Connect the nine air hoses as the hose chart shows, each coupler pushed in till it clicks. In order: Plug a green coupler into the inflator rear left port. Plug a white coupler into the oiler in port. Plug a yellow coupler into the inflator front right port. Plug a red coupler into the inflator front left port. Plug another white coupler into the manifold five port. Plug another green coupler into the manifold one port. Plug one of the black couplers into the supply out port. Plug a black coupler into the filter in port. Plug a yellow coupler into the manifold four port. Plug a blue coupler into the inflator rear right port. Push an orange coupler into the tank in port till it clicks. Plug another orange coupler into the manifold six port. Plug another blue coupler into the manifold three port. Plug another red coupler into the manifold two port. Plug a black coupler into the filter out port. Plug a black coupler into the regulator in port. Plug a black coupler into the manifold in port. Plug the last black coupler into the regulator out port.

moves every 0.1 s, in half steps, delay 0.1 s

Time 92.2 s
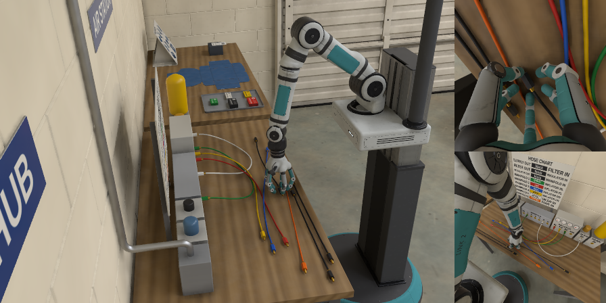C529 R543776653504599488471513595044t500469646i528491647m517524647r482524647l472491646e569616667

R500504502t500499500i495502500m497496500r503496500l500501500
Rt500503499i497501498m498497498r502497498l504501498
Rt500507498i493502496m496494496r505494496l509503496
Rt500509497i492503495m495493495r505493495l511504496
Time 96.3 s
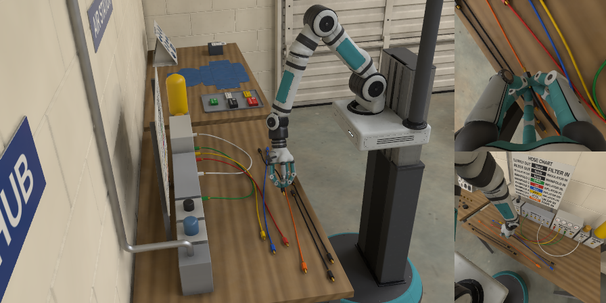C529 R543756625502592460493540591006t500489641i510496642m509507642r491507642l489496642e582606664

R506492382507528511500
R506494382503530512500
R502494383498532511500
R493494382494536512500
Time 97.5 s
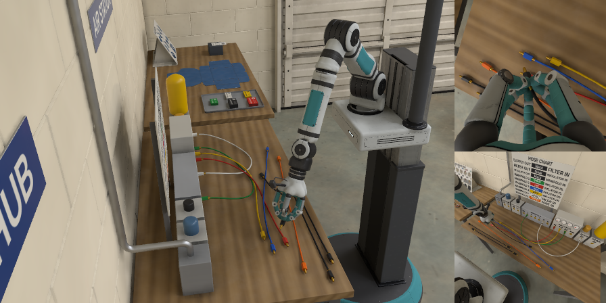C529 R539754574470590467534542584006t500489641i510496642m509507642r491507642l489496642e593612635

R491498479495510505500
R484500467491518506500
R466502442483532508500
R453502422478542511500
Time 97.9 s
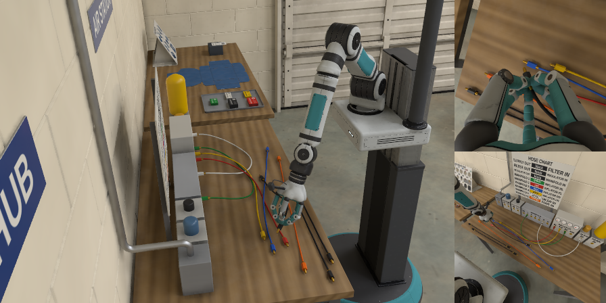C529 R537754569466588467539545580006t500489641i510496642m509507642r491507642l489496642e594614632

R448502418474544510500
R449500419472544511500
R448500424470544511500
R448502428470544511500
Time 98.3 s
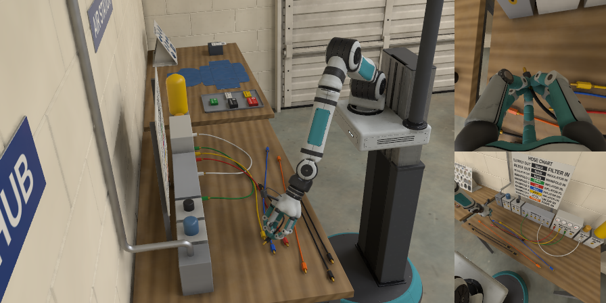C529 R525755550448578466558562554006t500489641i510496642m509507642r491507642l489496642e592625622

R446508434467544510500
R442512444467542510500
R438516453467542510500
R436520463469538509500
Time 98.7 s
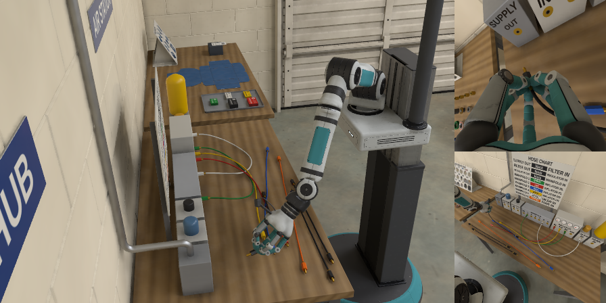C529 R512757536432567469565574518006t500489641i510496642m509507642r491507642l489496642e591639614

R437524476473530506500
R443522484481520504500
R452518495491512504500
R465514498497504503500
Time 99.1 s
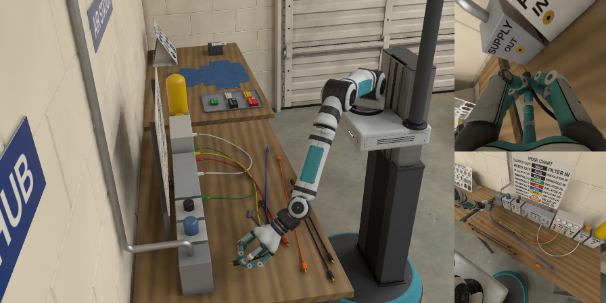C529 R498762529423558474563577489006t500489641i510496642m509507642r491507642l489496642e587656609

R480508501
R490502502
R497500503
hold
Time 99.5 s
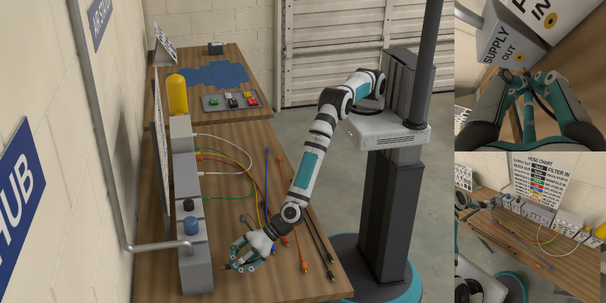C529 R493765529422557474561578487006t500489641i510496642m509507642r491507642l489496642e585662609

hold
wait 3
R503494503
hold
R501494504
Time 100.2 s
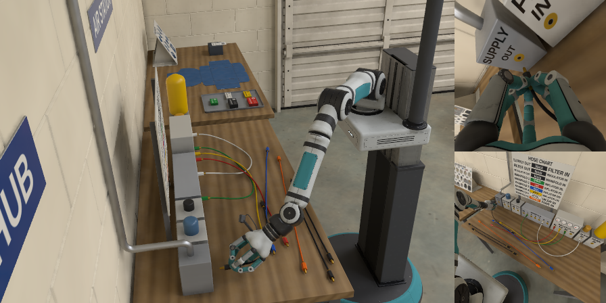C529 R492765529422557474561578487006t500489641i510496642m509507642r491507642l489496642e585662609

hold
hold
R495496503498502502500
R486494503495504507500
R480494503494506510500
